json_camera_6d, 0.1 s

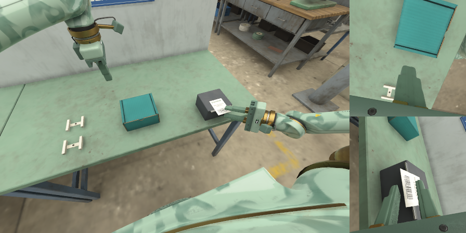R 218 -19 533, -84 -22 50, -13 -81 -57, 26. L -230 -138 446, 0 58 81, 35 76 -55, 0. Base. Head -20 54. Camera 503, 0 -59 -81
{"right": {"position": [0.218, -0.019, 0.533], "rotation": [-0.534, 0.539, -0.652, -0.128, -0.814, -0.567], "gripper": 0.026}, "left": {"position": [-0.230, -0.138, 0.446], "rotation": [0.936, -0.286, 0.203, 0.351, 0.759, -0.548], "gripper": 0.000}, "base": [0.000, 0.000, 0.000], "head": [-0.348, 0.944]}

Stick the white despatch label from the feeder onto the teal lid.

{"right": {"position": [0.218, -0.019, 0.533], "rotation": [-0.534, 0.538, -0.652, -0.128, -0.814, -0.567], "gripper": 0.000}, "left": {"position": [-0.230, -0.138, 0.446], "rotation": [0.936, -0.287, 0.203, 0.351, 0.760, -0.547], "gripper": 0.000}, "base": [0.000, 0.000, 0.000], "head": [-0.347, 0.944]}
